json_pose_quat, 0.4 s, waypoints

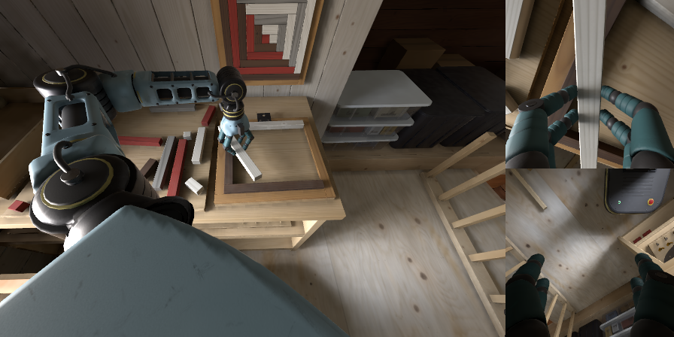R 310 -350 210, 0 0 -100, 0 100 0, 112, tips 19 -66 131, 19 66 131, -19 66 131, -19 -66 131. L 405 346 87, -1 0 -100, 93 -37 -1, 24, tips 18 19 130, 19 -21 130, -19 -21 131, -19 20 130. Base. Head 38 55. Camera 109 45 552, 45 35 -82, 61 -79 0
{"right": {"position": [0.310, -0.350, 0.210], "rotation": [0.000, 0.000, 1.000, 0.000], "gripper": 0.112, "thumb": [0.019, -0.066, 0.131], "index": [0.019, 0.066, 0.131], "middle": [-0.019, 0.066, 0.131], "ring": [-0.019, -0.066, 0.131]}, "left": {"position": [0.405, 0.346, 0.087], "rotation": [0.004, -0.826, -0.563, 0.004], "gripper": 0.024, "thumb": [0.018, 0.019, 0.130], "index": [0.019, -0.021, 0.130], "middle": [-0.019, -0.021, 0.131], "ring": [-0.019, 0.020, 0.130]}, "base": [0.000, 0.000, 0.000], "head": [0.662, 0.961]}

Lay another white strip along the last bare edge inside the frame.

{"right": {"position": [0.310, -0.351, 0.210]}, "left": {"position": [0.526, 0.227, 0.085], "rotation": [0.002, -0.905, -0.426, 0.000], "gripper": 0.009, "thumb": [0.018, 0.008, 0.126], "index": [0.019, -0.002, 0.124], "middle": [-0.019, -0.001, 0.123], "ring": [-0.019, 0.002, 0.123]}, "head": [0.660, 0.960]}
